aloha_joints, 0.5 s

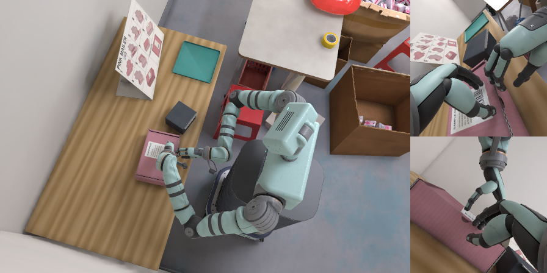R joints 50 23 -83 111 -3 -103 129, 441 40 872, 64 19 -74, 74 7 66, 19, tips 13 25 105, 18 54 105, 3 58 106. L joints 47 29 -32 98 88 -91 8, 490 50 895, 0 -1 -100, -36 93 -1, 45, tips 13 -8 105, 18 -63 105, 4 -67 107. Torso joints 254. Base. Camera 303 481 2380, 4 -36 -93, -94 -32 8
[0.813, 0.513, -0.565, 1.713, 1.538, -1.585, 0.148, 0.56, 0.013, -0.008, 0.105, 0.018, -0.063, 0.105, 0.004, -0.067, 0.107, 0.869, 0.408, -1.443, 1.937, -0.053, -1.798, 2.243, 0.23, 0.013, 0.025, 0.105, 0.018, 0.054, 0.105, 0.003, 0.058, 0.106, 0.254, 0.000, 0.000, 0.000]

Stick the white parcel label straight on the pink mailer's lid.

[0.779, 0.709, -0.419, 1.879, 1.644, -1.651, 0.337, 0.46, 0.013, -0.015, 0.105, 0.018, -0.063, 0.105, 0.004, -0.065, 0.105, 1.004, 0.725, -1.341, 2.196, 0.147, -1.631, 2.131, 0.21, 0.013, 0.024, 0.105, 0.018, 0.054, 0.105, 0.004, 0.055, 0.105, 0.254, 0.000, 0.000, 0.000]
